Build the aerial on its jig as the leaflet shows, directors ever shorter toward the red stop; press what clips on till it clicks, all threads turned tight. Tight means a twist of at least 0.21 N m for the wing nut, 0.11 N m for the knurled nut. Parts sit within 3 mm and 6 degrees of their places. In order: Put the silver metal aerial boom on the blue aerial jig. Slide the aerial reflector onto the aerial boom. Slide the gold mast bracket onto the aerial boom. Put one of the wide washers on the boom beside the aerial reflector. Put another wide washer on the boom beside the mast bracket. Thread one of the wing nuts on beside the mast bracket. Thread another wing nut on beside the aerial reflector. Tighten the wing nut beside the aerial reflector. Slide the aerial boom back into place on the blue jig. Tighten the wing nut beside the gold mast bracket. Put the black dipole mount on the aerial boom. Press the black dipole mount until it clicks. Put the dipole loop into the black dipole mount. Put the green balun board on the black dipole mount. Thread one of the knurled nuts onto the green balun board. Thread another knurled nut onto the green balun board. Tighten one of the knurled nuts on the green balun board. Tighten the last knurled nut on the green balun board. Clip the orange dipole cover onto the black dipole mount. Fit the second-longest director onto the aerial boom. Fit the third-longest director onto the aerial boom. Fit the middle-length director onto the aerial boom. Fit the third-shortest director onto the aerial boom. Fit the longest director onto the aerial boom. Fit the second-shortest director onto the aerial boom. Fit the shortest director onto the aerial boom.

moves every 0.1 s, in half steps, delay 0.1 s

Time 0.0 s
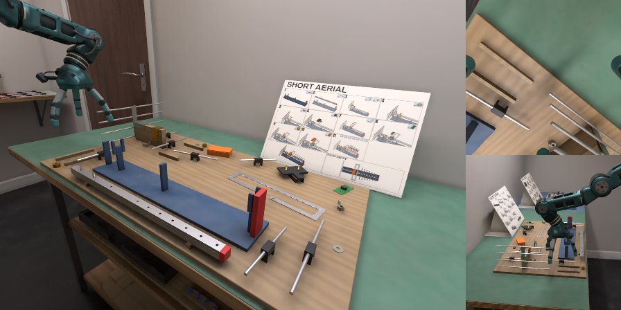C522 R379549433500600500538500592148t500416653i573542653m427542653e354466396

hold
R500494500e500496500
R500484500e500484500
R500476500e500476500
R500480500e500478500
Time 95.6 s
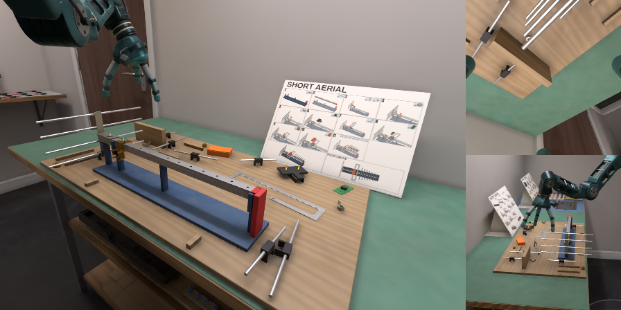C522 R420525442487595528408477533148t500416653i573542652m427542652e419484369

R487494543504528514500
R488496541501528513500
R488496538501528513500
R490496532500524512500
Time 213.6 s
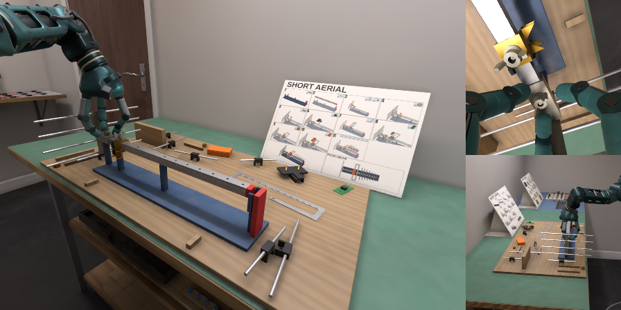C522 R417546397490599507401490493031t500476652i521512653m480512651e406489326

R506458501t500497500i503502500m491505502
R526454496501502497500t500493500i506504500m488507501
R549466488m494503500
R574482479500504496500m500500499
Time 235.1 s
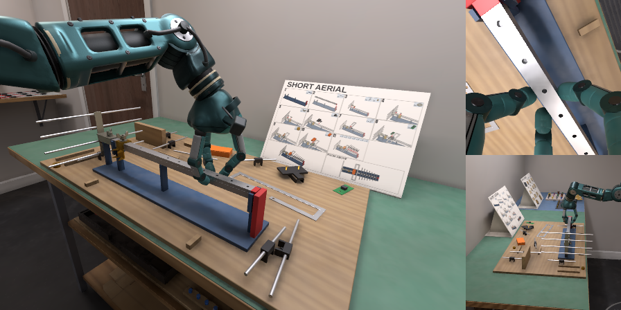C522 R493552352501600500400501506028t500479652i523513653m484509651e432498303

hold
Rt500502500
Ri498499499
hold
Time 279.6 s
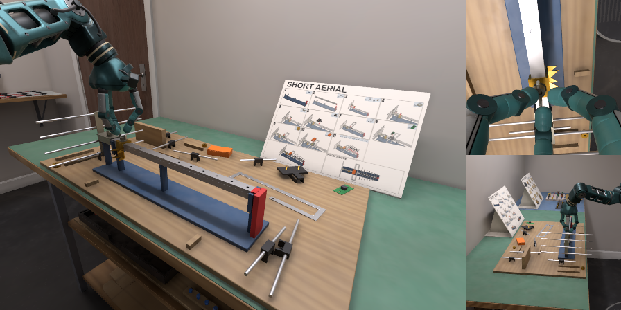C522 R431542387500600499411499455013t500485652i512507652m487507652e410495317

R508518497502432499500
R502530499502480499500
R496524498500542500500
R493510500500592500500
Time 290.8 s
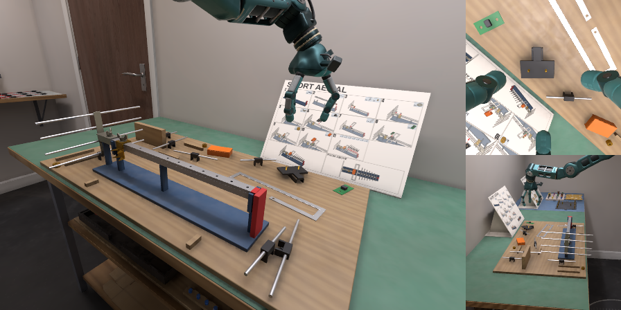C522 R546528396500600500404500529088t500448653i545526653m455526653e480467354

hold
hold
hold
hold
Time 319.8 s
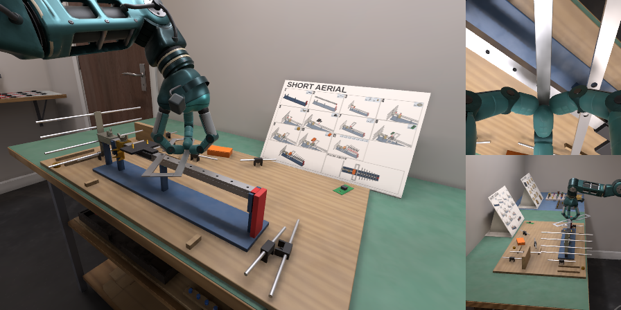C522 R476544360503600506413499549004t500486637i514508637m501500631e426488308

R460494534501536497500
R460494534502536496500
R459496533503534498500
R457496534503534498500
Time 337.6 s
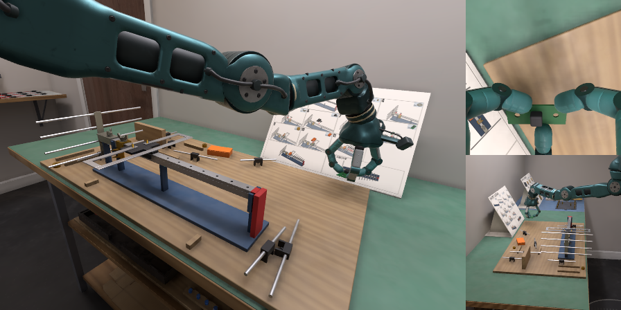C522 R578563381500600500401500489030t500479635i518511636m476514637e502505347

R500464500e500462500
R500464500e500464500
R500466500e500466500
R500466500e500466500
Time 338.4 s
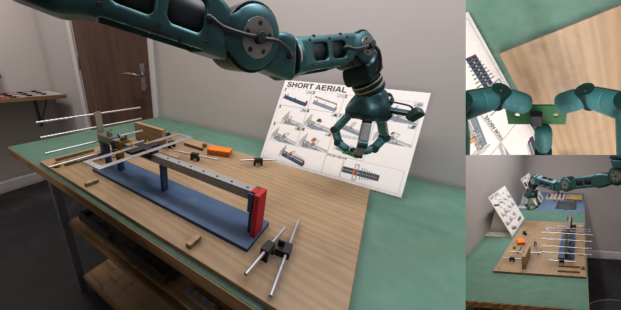C522 R578549381500600500401500489030t500479635i518511636m476514637e502491347

R498464501e499466498
R500462500e500462500
R500464500e500464500
R500468500e500466500
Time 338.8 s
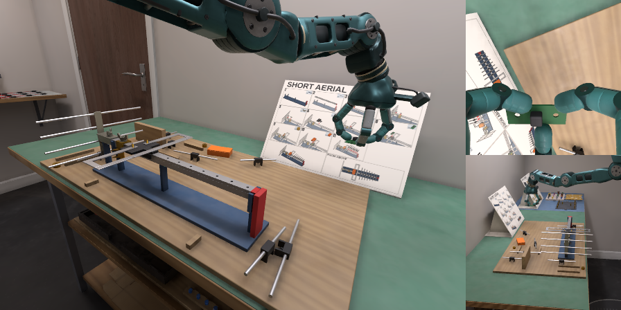C522 R578541381500600500401500489030t500479635i518511636m476514637e502483347

R500468500e499466498
R500466500e499464498
R500462500e499462498
R500460500e500462500
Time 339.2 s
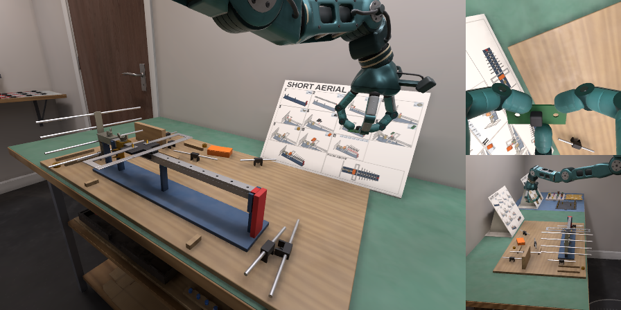C522 R578534381500600500401500489030t500479635i518511636m476514637e502475347

R500464500e500466500
R500468500e499468498
R500470500e499468498
R500468500e499468498
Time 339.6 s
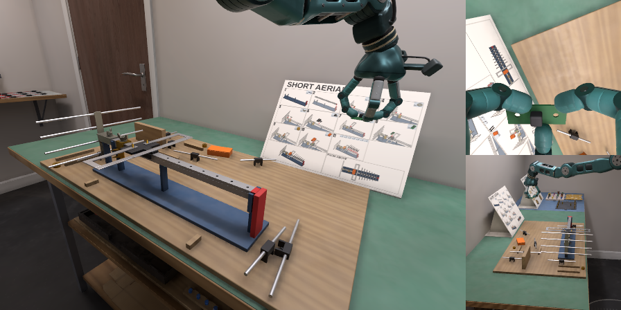C522 R578526381500600500401500489030t500479635i518511636m476514637e502468347

R500468500e499468498
R498468501e499468498
R498466501e499466498
R500464500e499464498
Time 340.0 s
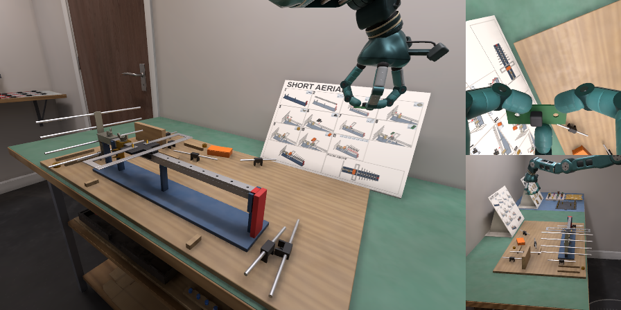C522 R578520381500600500401500489030t500479635i518511636m476514637e502463347

R500466500e499466498
R500464500e499466498
R500468500e499466498
R500474500e500466500
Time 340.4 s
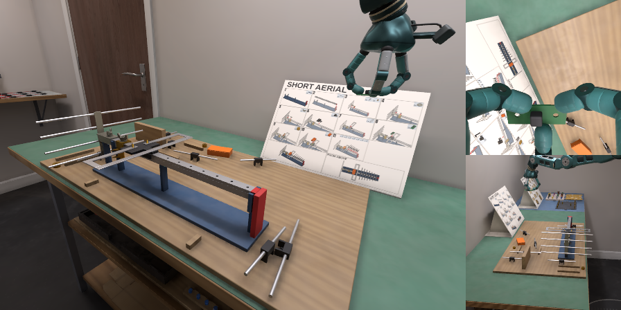C522 R578513381500600500401500489030t500479635i518511636m476514637e502456347

R500484500e499470498
R500492500e498482497
hold
hold
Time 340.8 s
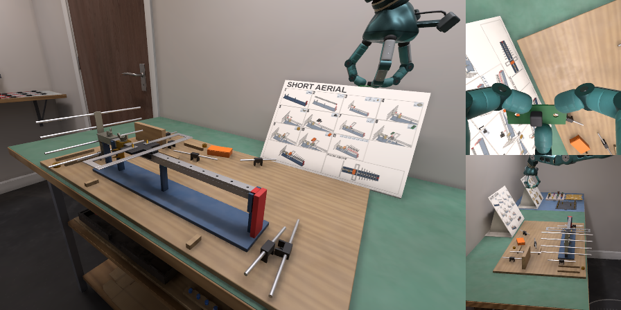C522 R578510381500600500401500489030t500479635i518511636m476514637e502450347

R500498500
hold
R497498502
R476504515500498500500
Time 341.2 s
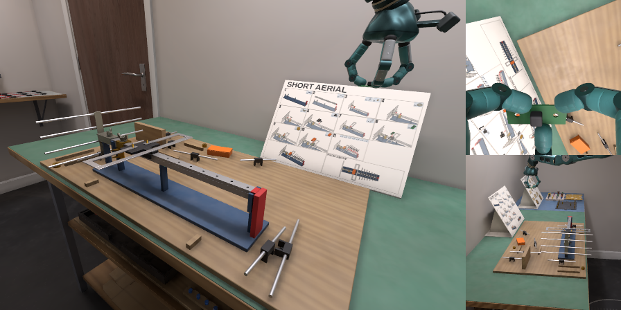C522 R578509381500600500401500489030t500479635i518511636m476514637e502451347

R450510529500496500500
R419518541500494500500
R402520547500492500500
R389524548500492500500
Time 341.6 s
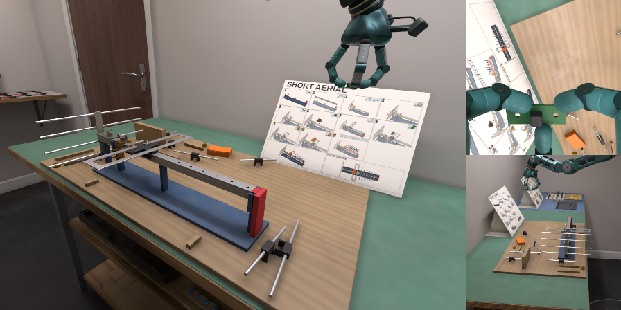C522 R563513388501600500401501485030t500479635i518510636m476514637e492470349

R383526547501492502500
R379526540501492502500
R377526534501492502500
R376528528499492503500
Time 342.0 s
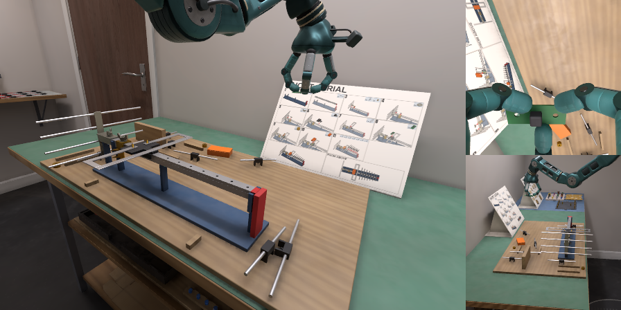C522 R538518396501600502402502480030t500479635i518510636m476514637e476486351

R376528523499492503500
R376528516499490503500
R374528510501490502500
R374530503501490502500
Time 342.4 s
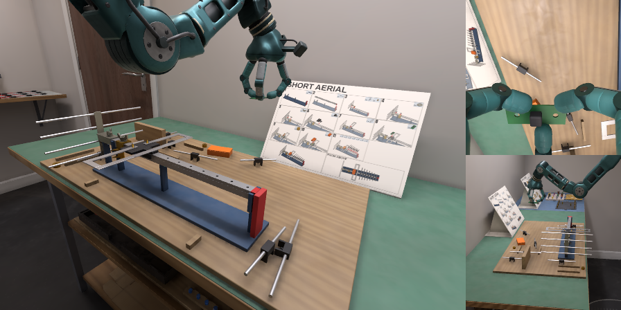C522 R512523400501600502404501473030t500479635i518510636m476514637e460498348

R375530496499490503500
R376530486499490503500
R377530480501490502500
R379532472501490502500
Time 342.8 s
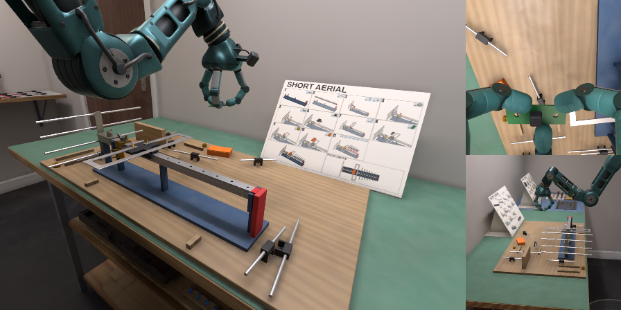C522 R486529397500600503406501466030t500479635i518510636m476514637e445507339

R381532464499490503500
R384534454499490503500
R390534448499490503500
R397534441499490503500
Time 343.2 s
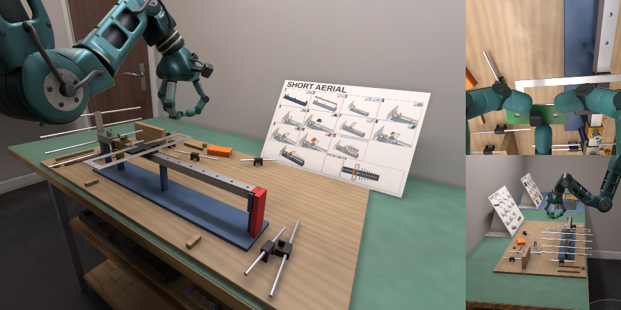C522 R462536387500600503408501460030t500479635i518510636m476514637e433513323

R408532440499490503500
R432538451501492502500
R458544467
R481534484499498503500
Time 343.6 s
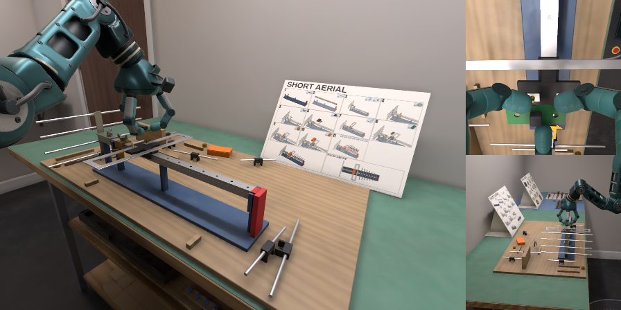C522 R448543378499600504411501455030t500479635i518510636m476514637e430514310

R495516496
hold
hold
R499502498505500504500
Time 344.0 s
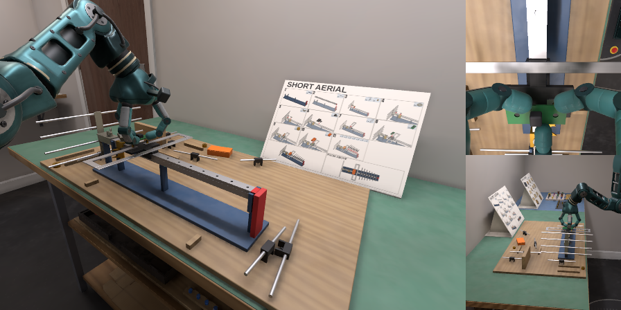C522 R447546377498600503411500454030t500479635i518510636m476514637e429514306

R498504497508502509500
R498510497507502507500
R500512500
R502510499
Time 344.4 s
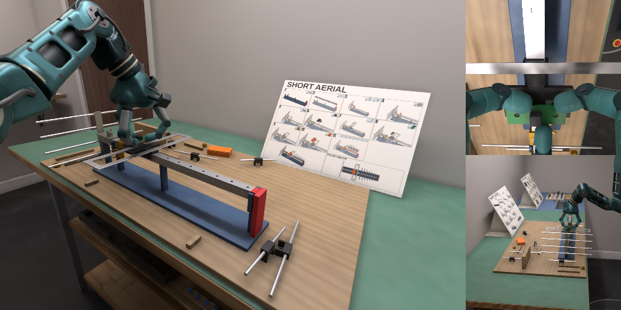C522 R447548376494600507411498455030t500479635i518510636m476514637e429514303

R503504501
R501502502
hold
R498502501
hold
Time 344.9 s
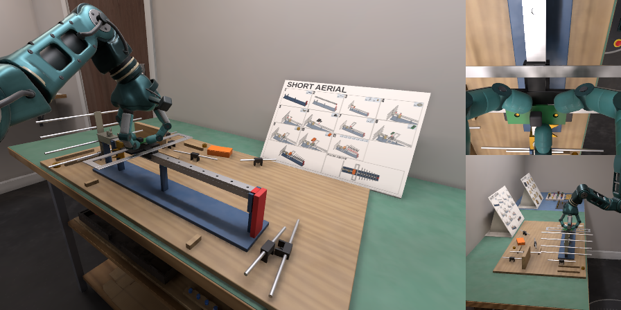C522 R447549376494600507411498455030t500479635i518510636m476514637e429514303

R497502499
Rt500500499i497498498m507496496
R499502498
Rm508496496
Rm507496496
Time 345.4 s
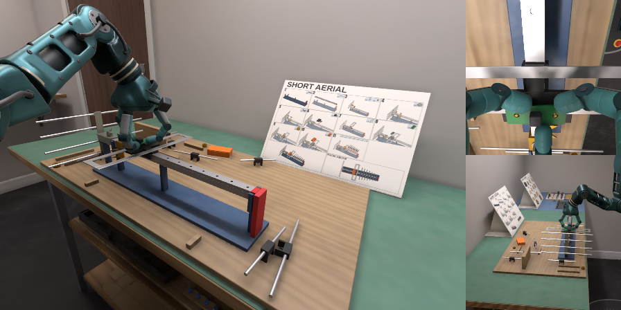C522 R447549376494600507411498455030t500478634i518510635m476514637e429514302

R502502499
R501504502
R501504502
R498502501
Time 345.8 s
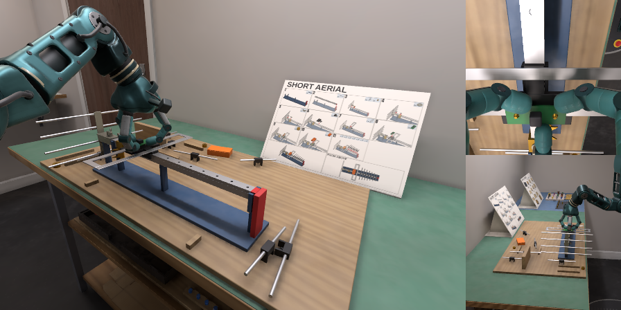C522 R447550376494600507411498455030t500478634i518510635m476514637e429514302

hold
R500500500
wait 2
Rt500498501i500500499m505497497
Rt500494502i505503500m501500498
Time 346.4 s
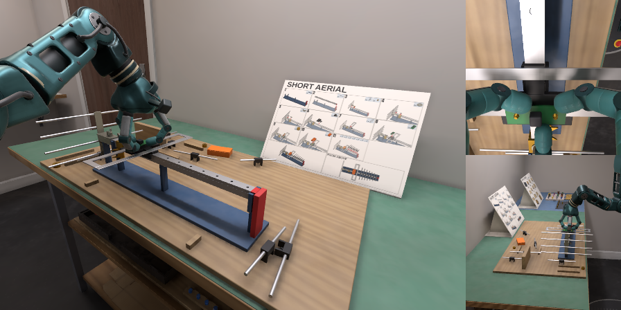C522 R447550376494600507411498455030t500478634i518510635m476514637e429514302

Rt500492502i508504501m498501499
Ri508505501m497502499
Ri505503501m497502500
R500498500
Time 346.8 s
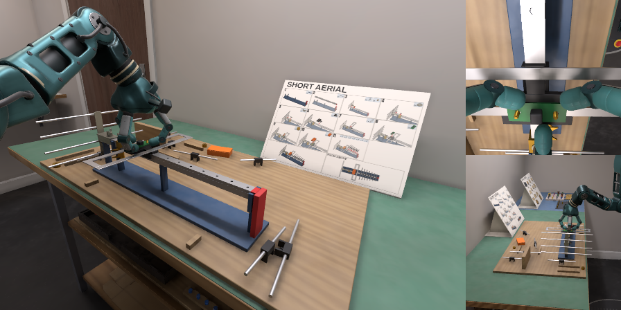C522 R447550376494600507411498455042t500471636i525515636m475515636e429514302

R500490500
R500476500
R500462500
R500456500
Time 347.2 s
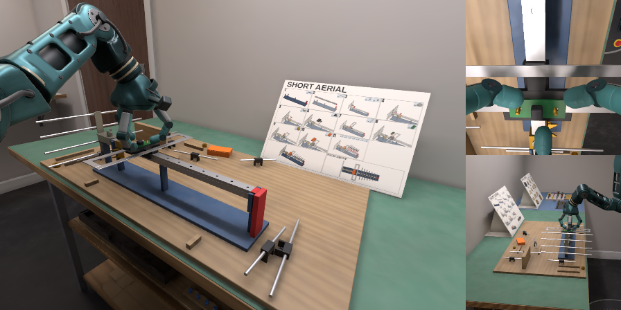C522 R447546376494600508411498455045t500470636i527515636m474515636e429514304

R500470500
R500488500
hold
hold
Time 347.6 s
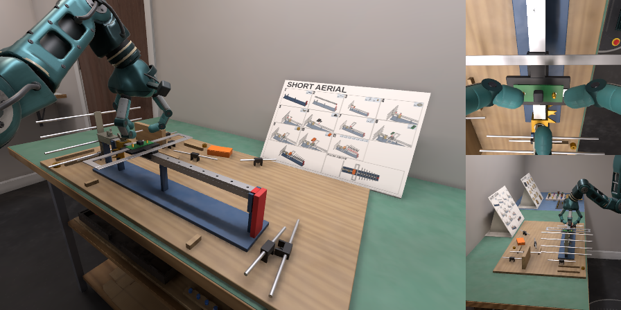C522 R447541376494600508411498455045t500470636i527515636m474515636e429514306

Rm500500501
Rt500494506i505503506m495503506
Rt500478515i519511515m480511515
Rt500459516i531518516m469518516
Rt500460509i535520509m465520509
Rt500469501i527516502m473516502
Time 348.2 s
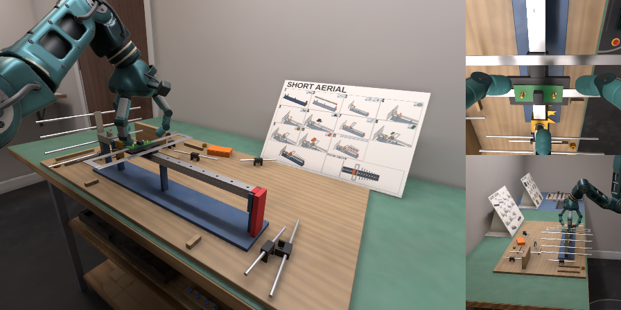C522 R447541376494600507411498455104t500438654i551530653m449530653e429514306

Ri516509498m484509498
hold
hold
hold
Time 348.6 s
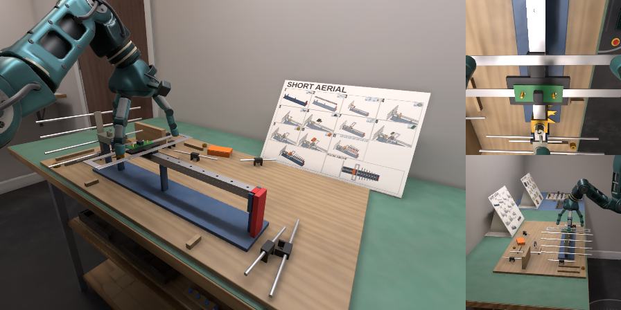C522 R447541376494600507411498455148t500416653i573542652m428542652e429514306

R496480505500498500500t500506500i497498500m503498500
R491458508500496500500t500512500i492495500m508495500
R487436513500494500500t500511499i489494500m511494500
R482426516497492499500t500509499i490494500m510494500
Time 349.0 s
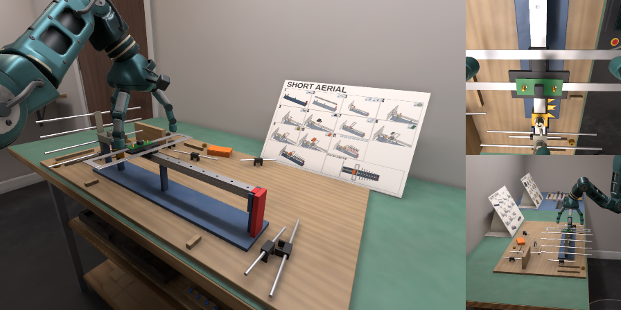C522 R446537377494600508411498454141t500422653i569540652m431540653e429514309

R467432530497484499500t500506500i490494500m510494500
R450450541497478499500t500505500i489494500m510494500
R434474549496474498500t500505500i489494500m510494500
R425490549496472498500t500506500i489494500m510494500
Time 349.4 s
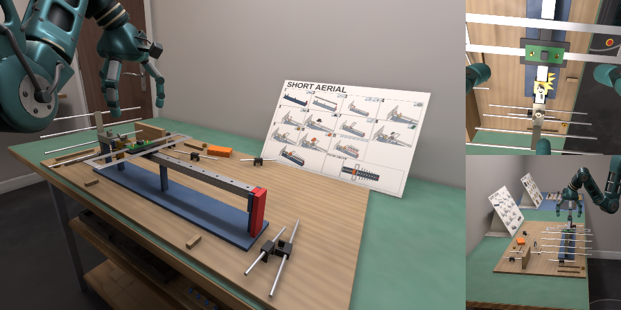C522 R437523384494600506418498443111t500433652i553531652m446531652e428512326

R418498546499470498500t500508500i489494500m510494500
R415500541499470498500t500509500i489494500m510494500
R412502533499472498500t500509500i490494500m510494500
R412500529499472498500t500509500i490494500m510494500
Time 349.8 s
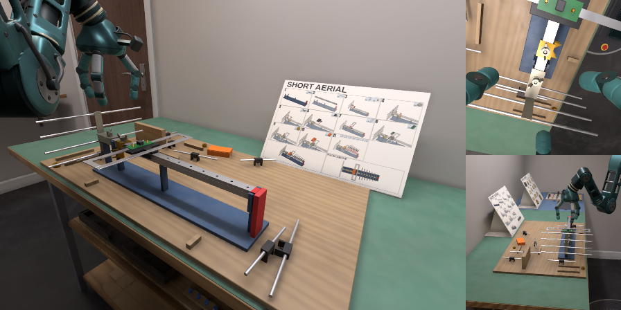C522 R422523392496600503430499429088t500442652i542524652m457525652e424511331

R410500526499472498500t500508500i490494500m510494500
R408500519499474498500t500511500i490494500m510494500
R407500513499474498500t500512500i490494500m511494500
R407498509499474498500t500512500i490494500m511494500
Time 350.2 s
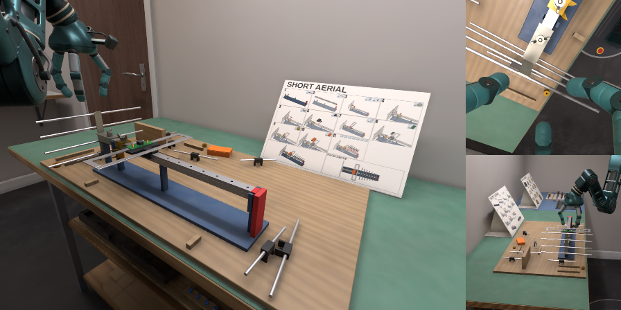C522 R401523397498600500447499415058t500456652i528516652m471517653e414508337

R408500503499476498500t500512500i496497500m505497500
R412504498500476500500t500512500i495497500m505497500
R424524495502480499500t500512500
R443544496500484500500t500502499i495497498m505497498
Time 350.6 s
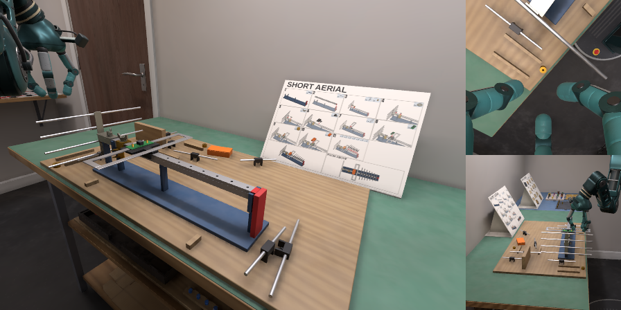C522 R382524397500600500463500407035t500471653i521512653m479512653e407505338

R469550496500492500500t500504498i491495497m509495497
R492546498t500501500i499500500m501500500
R502542499t500505499i498499499m502499499
R503540501t500506499i496497498m505497498
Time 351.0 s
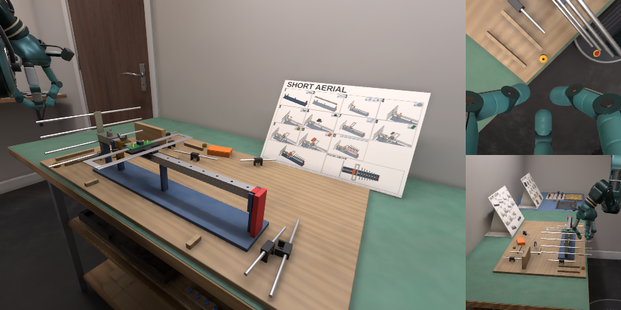C522 R377534397501600500468500405024t500476652i516509651m484509651e408507334

R500540500t500501501i504502501m497502501
R500540500i505503502
R500538500
R502540499
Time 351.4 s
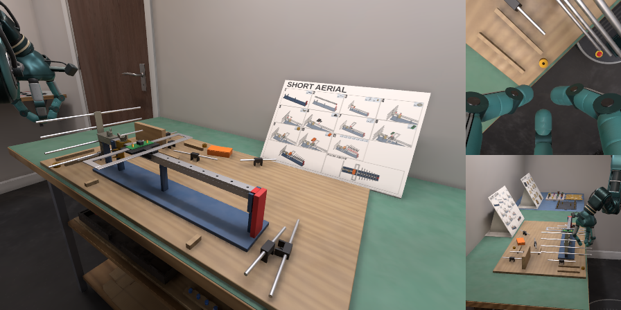C522 R377541397500600500468500405024t500478652i517510651m483510651e409508333

R500540500
R500540500
R500538500
R502540499
